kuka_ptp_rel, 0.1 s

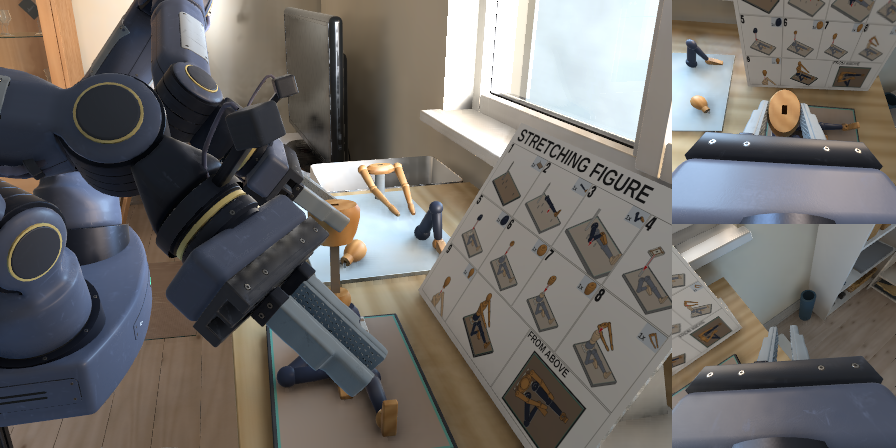R joints 130 33 112 113 91 -38 51, 393 -568 229, 65 -45 -61, -58 -82 -1, 17. L joints -41 55 34 88 90 -74 103, 448 -202 193, 76 -4 -65, -5 -100 -1, 44. Torso joints 414. Base. Camera 317 -891 462, 18 91 -38, 98 -20 -2

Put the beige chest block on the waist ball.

L: PTP_REL {A1 0.02, A2 0.54, A3 -0.35, A4 0.37, A5 -0.55, A6 0.36, A7 0.85}
L: GRIP(34.7)
